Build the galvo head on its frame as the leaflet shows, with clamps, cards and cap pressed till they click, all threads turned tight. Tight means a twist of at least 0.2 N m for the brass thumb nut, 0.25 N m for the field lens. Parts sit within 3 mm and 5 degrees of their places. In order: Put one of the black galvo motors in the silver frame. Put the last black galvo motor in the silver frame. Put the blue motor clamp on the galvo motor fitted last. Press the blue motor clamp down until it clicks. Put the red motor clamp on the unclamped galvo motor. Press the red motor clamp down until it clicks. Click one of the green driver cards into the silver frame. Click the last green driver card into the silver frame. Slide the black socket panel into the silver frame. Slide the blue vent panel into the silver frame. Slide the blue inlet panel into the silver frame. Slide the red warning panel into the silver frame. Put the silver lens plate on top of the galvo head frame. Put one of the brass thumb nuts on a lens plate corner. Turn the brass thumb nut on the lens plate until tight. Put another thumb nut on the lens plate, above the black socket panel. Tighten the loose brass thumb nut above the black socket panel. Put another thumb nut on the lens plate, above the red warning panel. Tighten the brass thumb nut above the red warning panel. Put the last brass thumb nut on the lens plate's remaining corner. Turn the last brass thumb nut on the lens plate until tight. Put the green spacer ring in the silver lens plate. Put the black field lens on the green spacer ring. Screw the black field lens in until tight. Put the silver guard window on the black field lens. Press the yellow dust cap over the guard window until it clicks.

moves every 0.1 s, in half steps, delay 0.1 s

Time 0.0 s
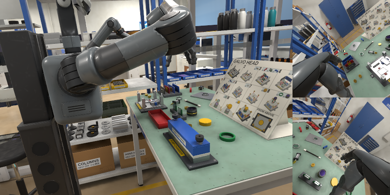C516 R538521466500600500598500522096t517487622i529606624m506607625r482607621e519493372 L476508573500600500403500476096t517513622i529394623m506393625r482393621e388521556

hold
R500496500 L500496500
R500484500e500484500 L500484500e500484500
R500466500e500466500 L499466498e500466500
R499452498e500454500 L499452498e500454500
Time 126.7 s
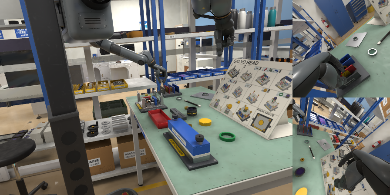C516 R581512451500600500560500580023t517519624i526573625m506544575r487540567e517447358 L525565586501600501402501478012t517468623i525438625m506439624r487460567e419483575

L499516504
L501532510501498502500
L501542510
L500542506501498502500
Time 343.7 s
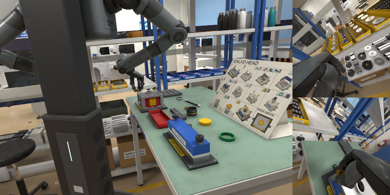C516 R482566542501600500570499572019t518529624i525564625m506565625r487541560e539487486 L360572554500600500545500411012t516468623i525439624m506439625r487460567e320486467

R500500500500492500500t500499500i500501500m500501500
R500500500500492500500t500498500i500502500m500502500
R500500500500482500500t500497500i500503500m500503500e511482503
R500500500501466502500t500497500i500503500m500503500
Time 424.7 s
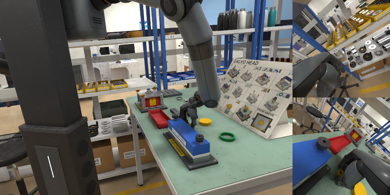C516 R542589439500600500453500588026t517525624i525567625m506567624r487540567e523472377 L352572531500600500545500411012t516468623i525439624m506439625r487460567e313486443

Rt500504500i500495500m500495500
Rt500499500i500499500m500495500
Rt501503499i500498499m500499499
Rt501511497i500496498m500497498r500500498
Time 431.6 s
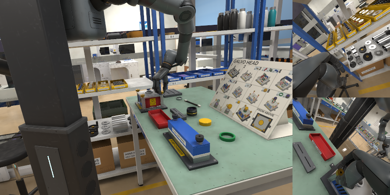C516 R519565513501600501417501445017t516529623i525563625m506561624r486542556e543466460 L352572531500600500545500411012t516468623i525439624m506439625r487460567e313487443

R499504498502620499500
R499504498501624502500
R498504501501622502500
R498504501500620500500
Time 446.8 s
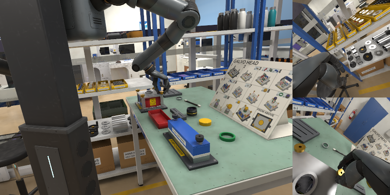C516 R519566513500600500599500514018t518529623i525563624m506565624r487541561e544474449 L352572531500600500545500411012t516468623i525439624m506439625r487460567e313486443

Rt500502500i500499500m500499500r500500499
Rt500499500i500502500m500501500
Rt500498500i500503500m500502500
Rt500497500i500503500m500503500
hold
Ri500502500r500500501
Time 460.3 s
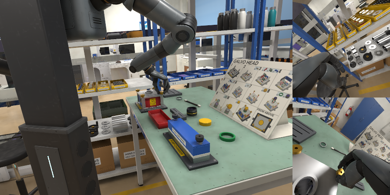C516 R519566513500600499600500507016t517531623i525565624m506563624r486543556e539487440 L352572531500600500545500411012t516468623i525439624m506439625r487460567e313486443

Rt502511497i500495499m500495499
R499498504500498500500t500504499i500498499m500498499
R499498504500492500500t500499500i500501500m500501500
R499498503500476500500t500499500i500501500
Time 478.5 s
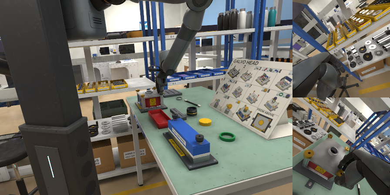C516 R518566513501600500484500599026t519525624i525567625m506569625r487541561e550460428 L352572531500600500545500411012t516468623i525439624m506439625r487460567e313486443

Rr500499501
Rt499500500i500501500r500499503
Rt498503500i500497500m500497500r500499506
R500500500500504500500t499505500i500495500m500494500
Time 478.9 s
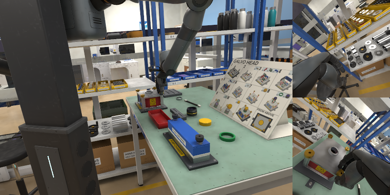C516 R518566513501600501484500599026t518526624i525568625m506569625r487540563e550460428 L352572531500600500545500411012t516468623i525439624m506439625r487460567e313486443

R500500500500506500500t499502500r500500503
R500500500500506500500i500498500m500497500
R500500500500508500500t501514496i500495498m500495497r500500499
R500500500500516500500t503528490i499489496m500488494r500500497
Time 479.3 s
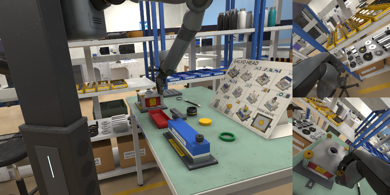C516 R518566513501600500488500599020t517527624i525563625m506565625r487540567e550460427 L352572531500600500545500411012t516468623i525439624m506439625r487460567e313486443

R500500500500528500500
R501498502500550500500t504528489i499489496m500487494r500500497
R503498503500570500500t505532486i499487495m500485493r500500497e494526508
R503498503499580498500t508535484i499485494m500483492r500500497
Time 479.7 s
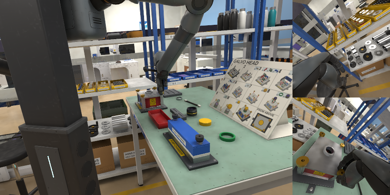C516 R518566512500600500516500599015t513531623i525561624m506565624r487540563e549463426 L352572531500600500545500411012t516468623i525439624m506439625r487460567e313486443

R507498502499580498500t510537482i499485494m500481491r500500497
R512498498499562498500t509536483i499486495m500478490r500500497
R513498496499540498500t507533485i499490496 L504498499
R515500493499522498500t507531486i499493497m500478490r500501497
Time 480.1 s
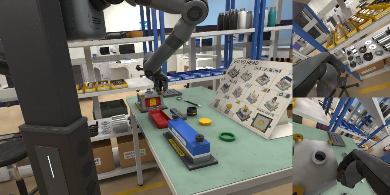C516 R517566513500600500560500580010t515533622i524554622m506567625r487540560e547471429 L352572531500600500545500411012t516468623i525439624m506439625r487460567e313486443

Rt501520491i500500501m500483493 L506498498
Rt498511496m500486495
Rt497506498i500502501m500488496r500501499
Rt498503499m500491497
R516502491t499502499i500501500m500497499
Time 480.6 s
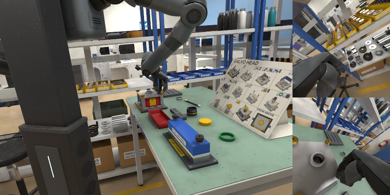C516 R517566514500600501565500576005t521538622i524552622m506567625r487542557e546473430 L352572531500600500545500411012t516468623i525439624m506439625r487460567e313487443

Rt500501499m500500499r500499501
Rt500500499i500502500m500501499
Rt500499499i500503500m500502499
R514502491t499498500i500503500m500502500 L501496496
Rt499493501i501509502m500505500r500500501
Rt497486502i502518503m500507500r500499505
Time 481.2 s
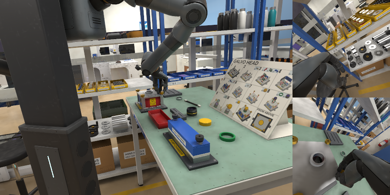C516 R517566514500600500566500576009t522536621i524553621m506570625r487541558e546473430 L352572531500600500545500411012t516468623i525439624m506439625r487460567e313486443

Rt496487502i502522504m500505500r500499506 L504498499
R517502495i502523503m500501500r500499506
Ri501508501m500497500r500500504
Ri500498500r500500503
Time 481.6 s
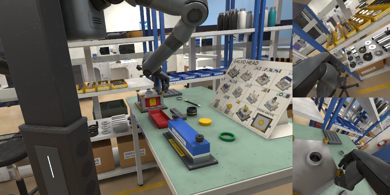C516 R519566512500600500566500575036t518523623i526575625m506575625r487540563e547472429 L353571531500600500545500411012t516468623i525439624m506439625r487460567e313486444

L496502499
R496498501i500496500
R498496501
R500490500
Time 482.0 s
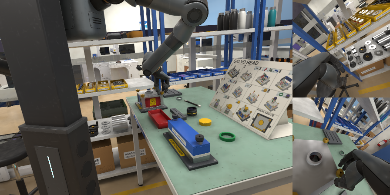C516 R519566513500600500566500575035t517521624i526573625m506573625r487540566e547472429 L352572531500600500545500411012t516468623i525439624m506439625r487460567e313486443

R502482499
R502468499 L503500501
R500458500 L501500502
R500470500
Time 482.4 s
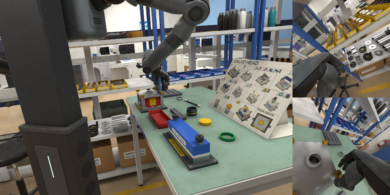C516 R519562513500600500566500575034t517521624i526572625m506572625r487540566e547470429 L352572531500600500545500411012t516468623i525439624m506439625r487460567e313486443

R500488500
hold
hold
hold
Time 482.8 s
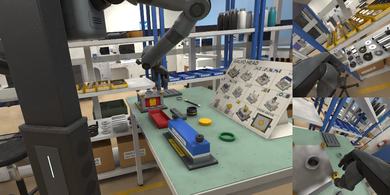C516 R519558513500600500566500575034t517521624i526572625m506572625r487540566e548468428 L352572531500600500545500411012t516468623i525439624m506439625r487460567e313487443

hold
R517504501500488500500t500495500i500505500m500505500e506480498
R540510502500476500500t500489500i501511500m500511500
R568518502500462500500t500484500i501515500m500515500
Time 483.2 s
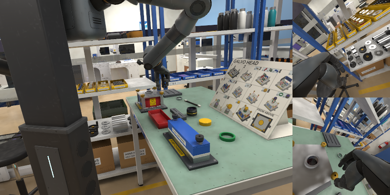C516 R521559513501600500561500579039t517519624i526575625m506575625r487540566e548466428 L352572531500600500545500411012t516468623i525439624m506439625r487460567e313487443

R581522498500452500500t500484500i501515500m500515500
R586522486500450500500
R580520475501452502500
R570518464501454502500
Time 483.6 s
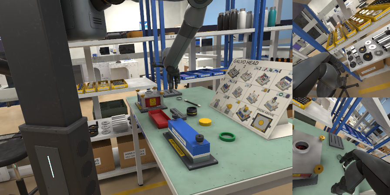C516 R538563512501600500531500595072t517502624i528591625m506591625r487540566e550458424 L352572531500600500545500411012t516468623i525439624m506439625r487460567e313487443

R561516452501458502500
R551516436501462502500
R543516422500466500500
R535514410500470500500
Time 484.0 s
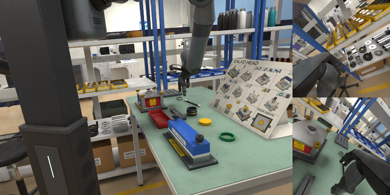C516 R550567500500600500501500600074t517501624i528592625m506592625r487540566e548458414 L352572531500600500545500411012t516468623i525439624m506439625r487460567e313487443

R531510403500474500500
R527510397500476500500
R522510397500476500500
R520510395501476502500
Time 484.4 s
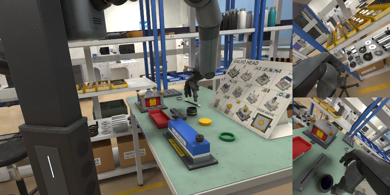C516 R557569479501600500481500598074t517501624i528592625m506592625r487540566e542461398 L352572531500600500545500411012t516468623i525439624m506439625r487460567e313487443

R522510395501476502500
R522510397500476500500
R522510395498476501500
R522510395498476501500
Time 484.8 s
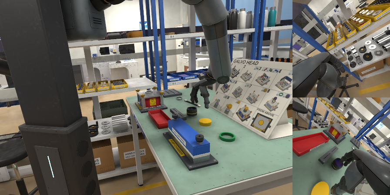C516 R562571457500600501463499593074t517501624i528592625m506592625r487540566e536461388 L352572531500600500545500411012t516468623i525439624m506439625r487460567e313487443

R522510397500476500500
R521512397500476500500
R520512395498476501500
R522510395498476501500
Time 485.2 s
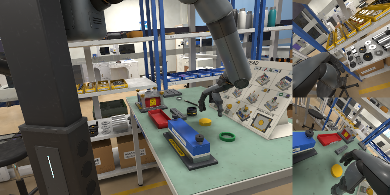C516 R566573434500600501447499585074t517501624i528592625m506592625r487540566e533461384 L352572531500600500545500411012t516468623i525439624m506439625r487460567e313487443

R521512399498478501500
R519520406498480501500
R516524422500482500500
R510518457500488500500
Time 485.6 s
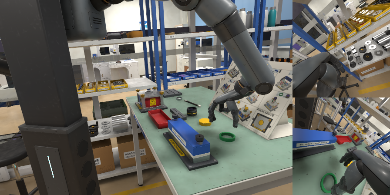C516 R570576415500600501435500576074t517501624i528592625m506592625r487540566e532465383 L352572531500600500545500411012t516468623i525439624m506439625r487460567e313487443

R504506486
R500500500
hold
R501502502
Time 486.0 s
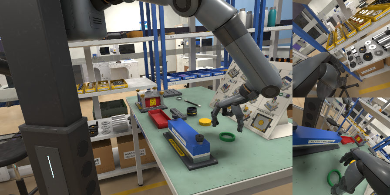C516 R571578409500600501431499573074t517501624i528592625m506592625r487540566e531469384 L352572531500600500545500411012t516468623i525439624m506439625r487460567e313487443

R503516503
R504530505
R504540505499500498500
R502540506
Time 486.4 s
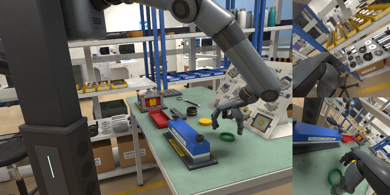C516 R572582410500600501432500573074t517501624i528592625m506592625r487540566e531473386 L352572531500600500545500411012t516468623i525439624m506439625r487460567e313487443

R501532504
R501520502
R498510501
hold
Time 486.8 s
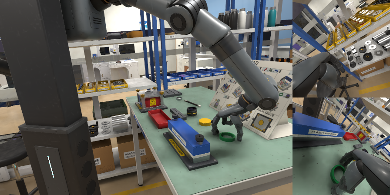C516 R572589411501600501432500573074t517501624i528592625m506592625r487540566e530480391 L352572531500600500545500411012t516468623i525439624m506439625r487460567e313487443

R499500498
hold
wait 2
R502500499
R501500497
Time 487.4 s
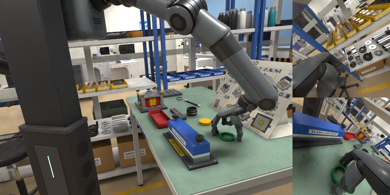C516 R572589411501600500432500573074t517501624i528592625m506592625r487540566e530480391 L352572531500600500545500411012t516468623i525439624m506439625r487460567e313487443

hold
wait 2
Rt500505500i500497500m500495500
hold
Rt500505500i500497500
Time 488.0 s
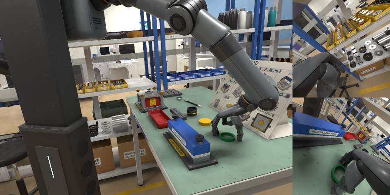C516 R572589410501600500432500573073t517502624i528591625m506591625r487540566e530481391 L352572531500600500545500411012t516468623i525439624m506439625r487460567e313487443

Rt500504500i500497500m500495500
Rt500504500i500496500m500495500
Rt500504500m500495500
Rt500504500i500496500m500495500
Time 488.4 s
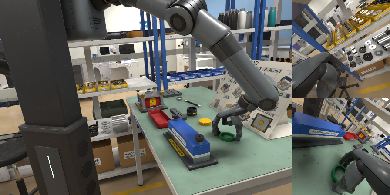C516 R572589410501600500432500573061t517508624i527587625m506585625r487540566e530481391 L352572531500600500545500411012t516468623i525439624m506439625r487460567e313487443

Rt500504500i500496500m500494500
Rt500504500i500496500m500494500
Rt500499500i500496500m500499500
Ri500495500
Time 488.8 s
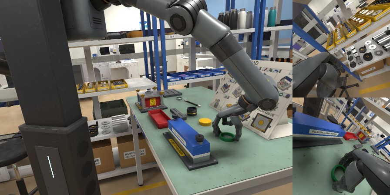C516 R572589410501600500432500573054t517511624i527582625m506580625r487540566e530480391 L352572531500600500545500411012t516468623i525439624m506439625r487460567e313487443

Ri500495500m500500499
Ri500495500
Rt500503500i500499500m500498500
Rt500510499i500497499m500495499r500501499
Rt501516499i500494499m500493499r500500497
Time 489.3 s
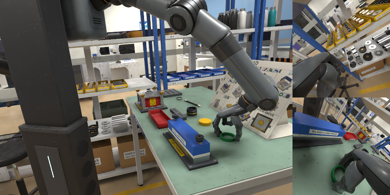C516 R572589410501600500432500573053t517509624i526577625m506579625r487540566e530480391 L352572531500600500545500411012t516468623i525439624m506439625r487460567e313487443

Rt501517498i499492499m500492498
Rt501517498i499491499m500491498r500500497
Rr500500497
Rr500500497
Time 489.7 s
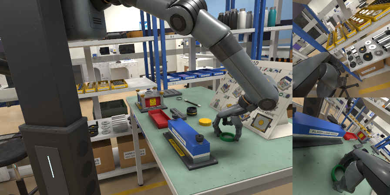C516 R572589410501600500432500573049t517512623i526577625m506578625r487540563e530481391 L352572531500600500545500411012t516468623i525439624m506439625r487460567e313487443

Rr500500497
R500490500
R500474500498502501500r500501497
R499448504
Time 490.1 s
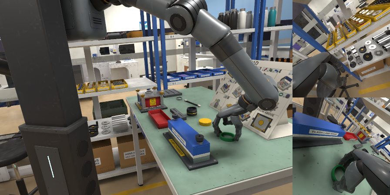C516 R572589410501600500432500573049t517512623i526577625m506578625r487540560e530480390 L352572531500600500545500411012t516468623i525439624m506439625r487460567e313487443

R497422509501504502500
R487420527503508503500r500501499
R473440554506516506500
R462462579509524508500e488464474
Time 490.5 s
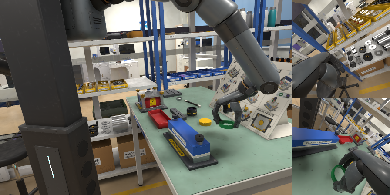C516 R571574413500600500434500575049t517512623i526577625m506578625r487541558e532464383 L352572531500600500545500411012t516468623i525439624m506439625r487460567e313487443

R455476591511530507500m500491498r500501499e487482477
R452484596513532507500
R451486599514534506500
R451484599514532506500
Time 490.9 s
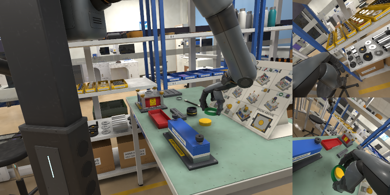C516 R563568429496600506448492585049t517512623i526577625m506578625r486542557e530458378 L352572531500600500545500411012t516468623i525439624m506439625r487460567e313486443

R451484599514532506500
R451484599514532504500
R451486599515532502500
R451484599515532502500
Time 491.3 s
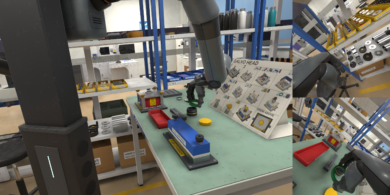C516 R551565453494598518474481595049t517512623i526577625m506578625r486543556e525460374 L352572531500600500545500411012t516468623i525439624m506439625r487460567e313486443

R450484601515534502500
R449484599515532500500
R449484598513532500500
R444486597508532500500
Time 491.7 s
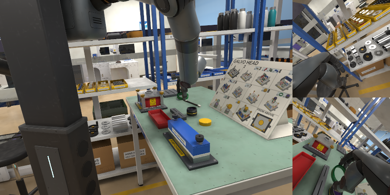C516 R540562475499596529497471596049t517512623i526577625m506578625r486543556e518471372 L352572531500600500545500411012t516468623i525439624m506439625r487460567e313486443

R442486596504530499500
R437484595496530499500
R434484592490530501500
R432486590485528505500e514564573
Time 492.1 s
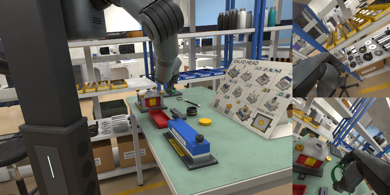C516 R528559496506595531519469593049t517512623i526577625m506578625r486543556e511487377 L352572531500600500545500411012t516468623i525439624m506439625r487460567e313486443

R429486587477528507500
R427488583473528508500
R425488582473526513500
R429498574474522512500
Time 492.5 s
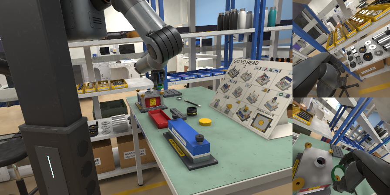C516 R512556514506599515540483590049t517512623i526577625m506578625r486543556e513502396 L352572531500600500545500411012t516468623i525439624m506439625r487460567e313486443

R444518557478518509500
R465526536485512507500
R488514514
hold
